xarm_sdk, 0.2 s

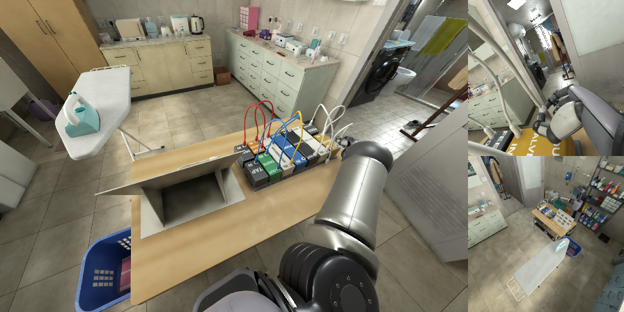R 385 -764 879, 94 -23 -26, -24 -97 0, 2, tips 16 28 90, 16 48 92, 6 37 53, -8 37 46. Base. Head -28 48. Camera 120 -40 1385, 59 -31 -74, -47 -88 0
arm.set_servo_cartesian([385.0, -764.3, 879.4, -179.7, -74.8, -14.1])
arm.set_gripper_position(23)
arm.move_thumb(16.1, 27.8, 90.3)
arm.move_index(16.0, 47.7, 91.7)
arm.move_middle(5.6, 37.4, 52.6)
arm.move_ring(-8.2, 36.6, 46.4)
base.move(0.0, 0.0, 0.0)
head.move(-28.0, 47.9)

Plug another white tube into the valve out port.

arm.set_servo_cartesian([385.1, -764.3, 879.5, -179.6, -74.8, -14.2])
arm.set_gripper_position(6)
arm.move_thumb(18.3, 44.9, 81.3)
arm.move_index(18.5, 32.3, 81.2)
arm.move_middle(5.6, 37.4, 52.5)
arm.move_ring(-8.2, 36.2, 46.8)
head.move(-27.9, 47.9)
